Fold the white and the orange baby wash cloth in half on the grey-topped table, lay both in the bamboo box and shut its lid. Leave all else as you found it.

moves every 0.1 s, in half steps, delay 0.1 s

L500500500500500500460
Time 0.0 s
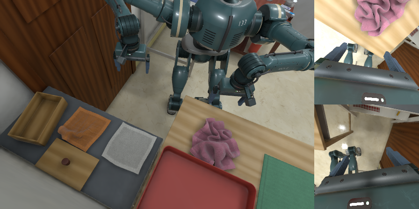C561 R484651376500600499400500507110e460604447 L578658342500600501400500507110e649613366

L504500502500502500460
L511500504500506500460
L526502508500512500460
L540502512500518500460
L556502517500526500460
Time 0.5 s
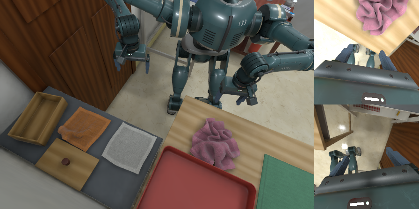C561 R484651376500600499400500507110e460604447 L582658344500600501401500513074e652613366

L567502521500532500466
L573504522500536500500
L576504522502536499500
L576502522502536499500e571506523
L576502522500538500500
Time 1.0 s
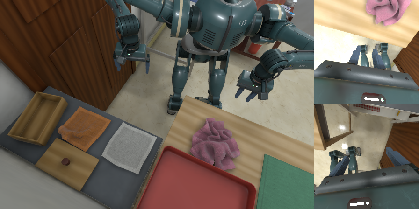C561 R484651376500600499400500507110e460604447 L600659349500600500410500543035e670616369

L574502523499538498500
L574504523500536497500
L574502523502536499500
L574502523500536500500
L570502522500534500500
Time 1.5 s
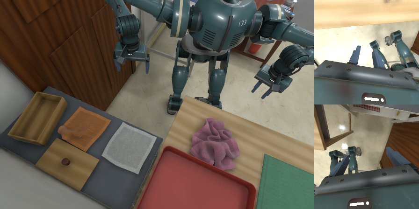C561 R484651376500600499400500507110e460604447 L620659355500600500429500570035e688619377

L560504519502528499500
L545502513502522499500
L529502508500514500500
L515500506500508500500
L505500504
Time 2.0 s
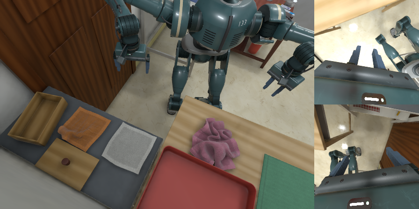C561 R484651376500600499400500507110e460604447 L632660359499600500445500584035e700623386

hold
hold
R506508501500500497500
R511518504501500492500
R521534507504498482500
R530548509506498475500
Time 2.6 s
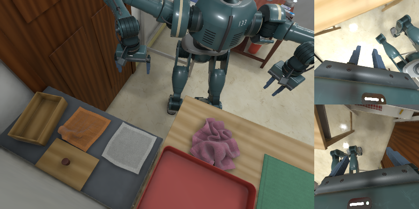C561 R485654376504600500400504507110e459606447 L632660360500600500446500584035e701623386

R540562512507498469500
R545568513507496464500
R549570515508496461500
R551570513508498461500
R552566515508500461500
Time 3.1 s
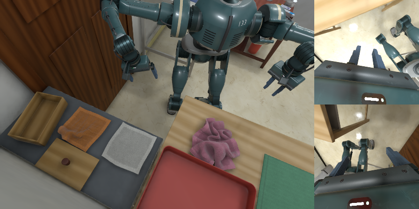C561 R497671380534594507406533505110e455621447 L632660360500600500446500584035e701623386

R552562518508502461500e495610509
R553556519506502462500e502626516
R554552521506504462500e512614519
R557548521506506462500e517594525
R557542521506508462500
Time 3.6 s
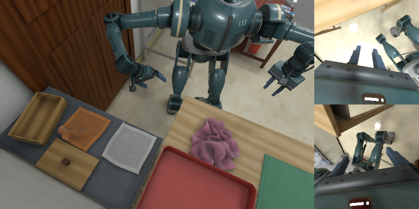C561 R511686385564576512423564510110e454648450 L632660360500600500446500584035e701623386

R558538523506508462500
R558534523506510462500
R557530521506512462500
R556526520506512465500
R556522520506514465500
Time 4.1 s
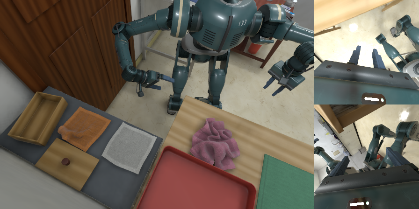C561 R526695390587548509451585520110e461668458 L632660360500600500446500584035e701623386

R554520521507516464500
R552514518509518465500
R551510516507518467500
R549508515507520467500
R547506514508520468500
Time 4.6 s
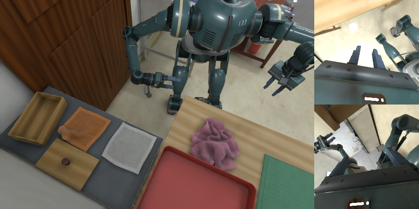C561 R540699395598518497483594531110e473681470 L632660360500600500446500584035e701623386

R544504511509522470500
R543502510509522470500
R540502509511524471500
R536500507511524471500
R535498506512524473500
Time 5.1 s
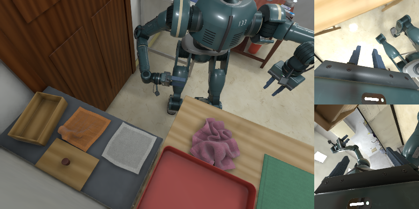C561 R552700398597492477517590539110e488689483 L632660360500600500446500584035e701623386

R532496503512526473500
R530496502513526475500e559502543
R525498503510522477500e554498537
R518498504508516484500
R512498503504510489500
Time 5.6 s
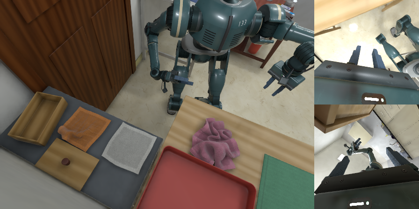C561 R559699399586474456546579541110e503691495 L632660360500600500446500584035e701623386

hold
R502500499502502499500
hold
hold
hold
B501497496
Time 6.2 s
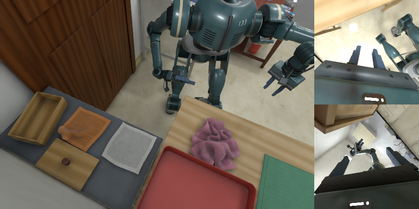C561 R560699399583472452550576541110e508690497 L632660360500600500446500584035e701623386

B502492488
B504486479
B506481470
B507476463
B508472456
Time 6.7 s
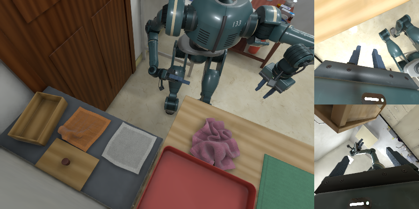C561 R550699400580472447552577538110e505690500 L619660355500600500452500587035e691623379

B508468451
B509465447
B509463443
B510462442
B510463442
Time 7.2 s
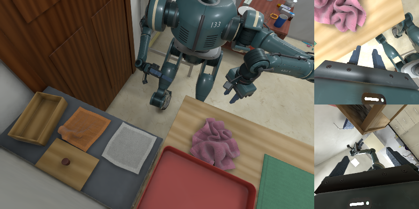C561 R522699406568472432559576527110e497690513 L581660349500600500469500595035e658623359

B510463443
B509465446
B508467450
B507470454
B507475461
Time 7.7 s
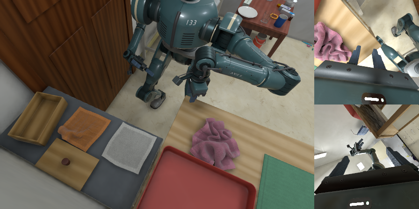C561 R494699418553472420563576515110e491690528 L541660350500600500488500599035e618623345

B506480468
B504485477
L502500499 B503491486
B502496493
R502500499 B507499491
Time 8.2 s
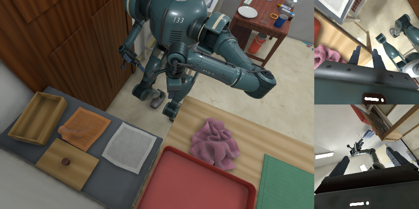C561 R482699425546472416564576509110e489690536 L523660353500600500498500600035e595623341

B517498478
B530496461
B541494447
B548492437
B554490430
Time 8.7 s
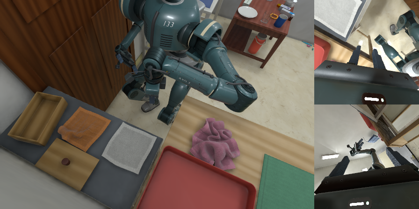C561 R469699422535472411564577501110e489690532 L500660346499600500510500599035e575623327

B555490428
B554491430
B549492435
B542493445
B531495458
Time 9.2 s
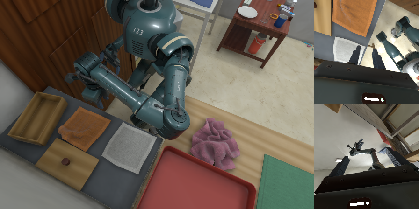C561 R441699421512472405563576485110e488690523 L452660340500600500535500594035e519623303

B519497474
B508499489
hold
hold
hold
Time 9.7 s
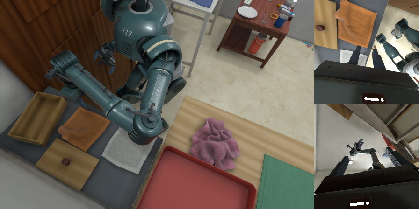C561 R434699423505472404561577481110e487690520 L440660341500600500541500591035e499623298

hold
L500502500
L498508501
L497520502
L496538505
L493556508
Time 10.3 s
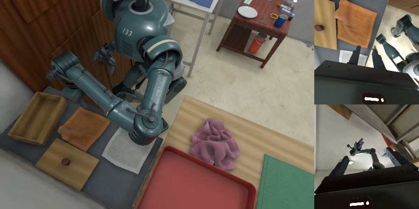C561 R434699423505472404561577481110e487690521 L440662341500600500541500591035e499624298

L493572511
L491580512500502500500
L491584512
L489582511
L490574510e485526504
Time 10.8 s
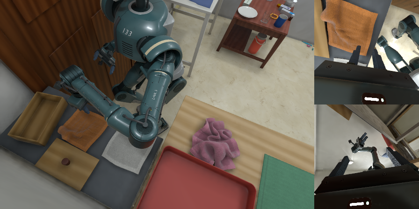C561 R434699423505472404561577481110e487690520 L438680344500600500541500591035e497632298

L493564508e488516504
L496552505e492516503
L498544504500500500500
L498532501
L500524500
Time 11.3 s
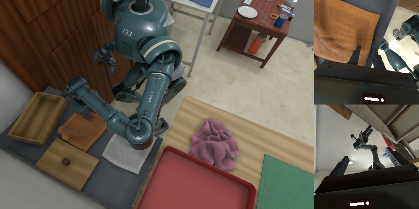C561 R434699423505472404562576481110e487691521 L436696346500600500541500591035e495638298

L500512500
L500504500
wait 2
L500504500
L500504500500500500465
L500504497
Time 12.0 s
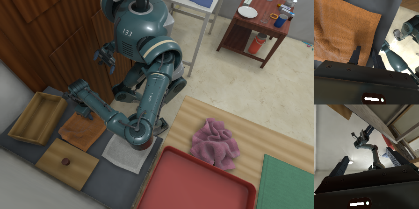C561 R434699423505472404561577481110e487690521 L436699346500600500541500591035e495639298

hold
hold
hold
hold
hold
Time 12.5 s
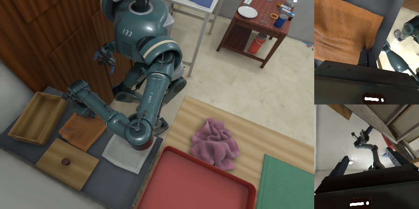C561 R434699423505472404561577481110e487691521 L436699345499600499541501591004e495639298

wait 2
L506500508
L509496511
L512490516
L515484519
L518482524
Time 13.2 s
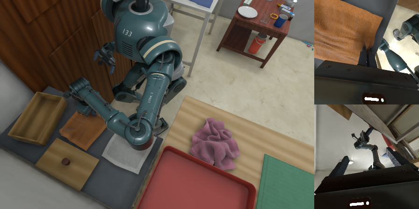C561 R434699423505472404562576481110e487691521 L438698347500600500542500591004e495639298

L521484524
L518490519
L510494513
L505496506
hold
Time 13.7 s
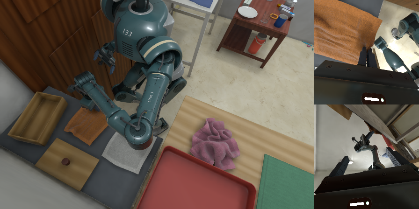C561 R434699423505472404562576481110e487690521 L442695352500600500542500591004e495638298

L500500500
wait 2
L496494495500502500500
L490486490500504500500
L481474479500506500500
L474466470499508498500
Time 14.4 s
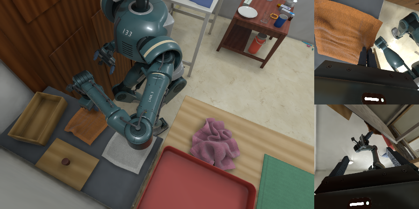C561 R434699423505472404561577481110e487690521 L440693351500600500543500590004e495637298

L468464456499508498500
L467468447
L466478440
L466488437
L466504437
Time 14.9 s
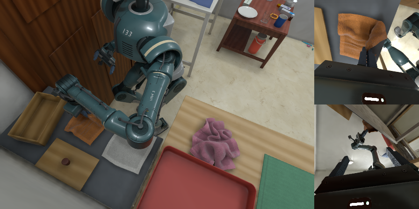C561 R434699423505472404561577481110e487690521 L432685338501600500547500588004e495634298

L468520439e500502500
L472528448
L477530457
L483532468
L486532475
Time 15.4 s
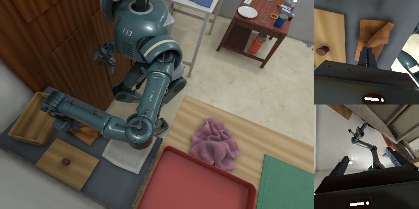C561 R434699423505472404561577481110e487690521 L425691324501600500547500588004e495635298

L489526483
L494520489
L498512494
L499506498500500500526
L500504500
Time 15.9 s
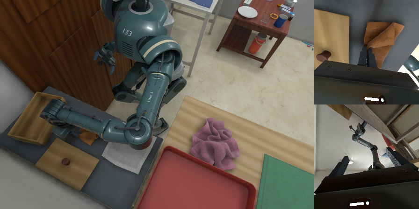C561 R434699423505472404561577481110e487690521 L423696321501600500547500588004e494638299

hold
hold
hold
hold
hold
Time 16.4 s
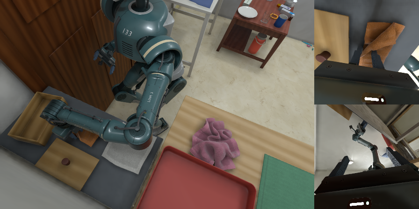C561 R434699423505472404561577481110e487690521 L423697321501600500547500588030e494638299

hold
L500492500
L500482500
L500468500
L502458506500500500470
L507454528
L511460553
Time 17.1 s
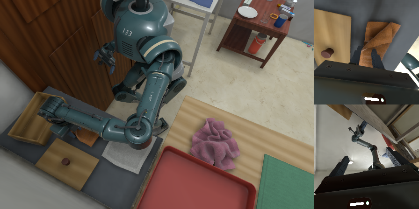C561 R434699423505472404561577481110e487690521 L423691321500600500547500588029e494636298

L515476572501500502500e488484504
L517490578
L516498569
L511500557
L508500539
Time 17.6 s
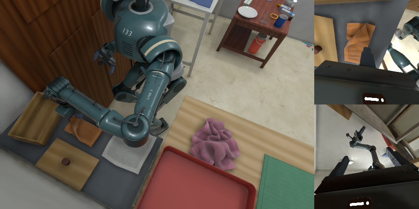C561 R434699423505472404561577481110e487690520 L426685338499600500547500588000e491633299

L506500524
L503500510
hold
hold
hold
L499510498
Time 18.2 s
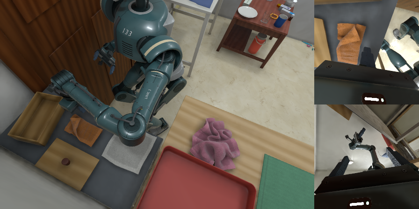C561 R434699423505472404561577481110e487690520 L428685344500600500547500588000e489633300

L500520497
L501536494
L498546491
L488544484
L474532477
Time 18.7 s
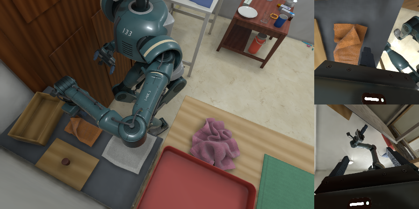C561 R434699423505472404561577481110e487690520 L427693342500600500547500588000e490636300

L464516470
L456504463
L452500464
L451500462e473496511
L453496463e473490511
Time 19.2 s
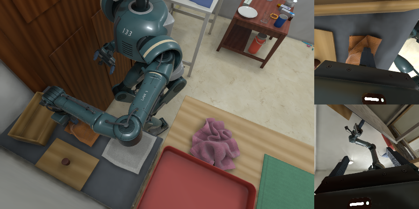C561 R434699423505472404561577481110e487690520 L417696334500600500547500588000e486639301

L455490464
L463472473500500500500
L476456483
L489458489
L494474495
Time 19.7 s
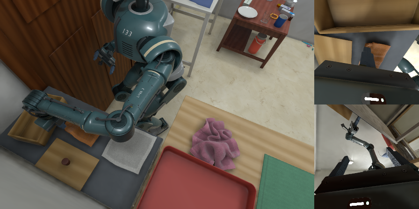C561 R434699423505472404562576481110e487690521 L407690326500600500547500588000e480636304

L497488500
hold
hold
hold
L508498497500496500535
L521498494500490500500
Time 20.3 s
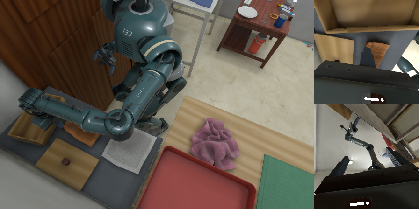C561 R434699423505472404562576481110e487690521 L407687326500600500547500588000e479634304

L537494489500482500500
L552492485500474500500
L566490481500466500500
L574490481500462500500
L575490479500460500500
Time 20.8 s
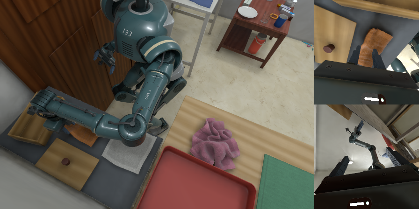C561 R434699423505472404562576481110e487690521 L420685322500600500526500597035e490634300

L574490481500460500500e572492485
L574490481500460500500e574494488
L575490479502460499500e579494491
L577492478502462499500
L575492479500462500500
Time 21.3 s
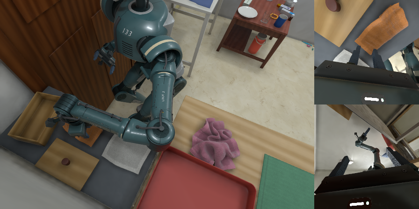C561 R434699423505472404561577481110e487690520 L440683317500600500489500599035e510633296

L577494478500460500500
L577496478500460500500
L577498478502460499500
L578500477502460499500
L577502475502460499500
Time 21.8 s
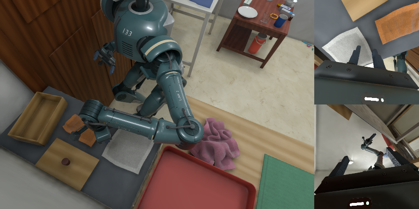C561 R434699423505472404562576481110e487690521 L460681311499600500454500589035e532634298

L576504477499462498500
L576506477499462498500
L576508477500460500500
L574508475500460500500
L576510477500462500500
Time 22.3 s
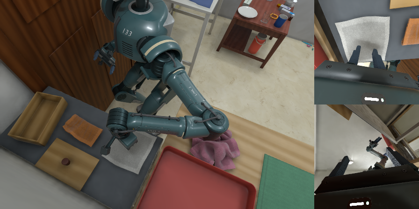C561 R434699423505472404561577481110e487690521 L480683305500600500426500567035e553635307

L574518475500464500500
Re499500498 L570532476502468499500e557508547
L552544482502478499500
L531552488500488500500
L517550492
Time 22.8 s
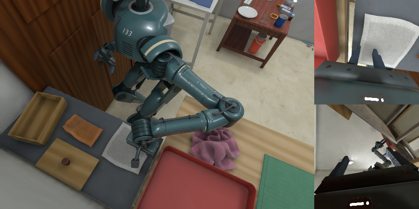C561 R434699423505472404561577481110e487690520 L497690300500600500410499545035e569636319

L509544495
L503532498
L500522500
L500512500
hold
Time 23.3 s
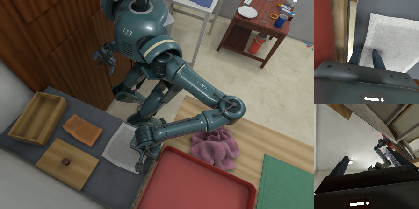C561 R434699423505472404561577481110e487690520 L499699299500600500410500544035e570635320

L500506500
hold
L500504500499500498465
L498504501
hold
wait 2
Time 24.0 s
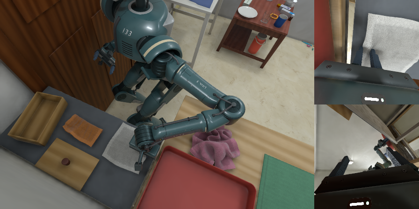C561 R434699423505472404562576481110e487690520 L498699299499600500410499544017e570635320

hold
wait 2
L503504498
L500498500
L497490502
L488474507
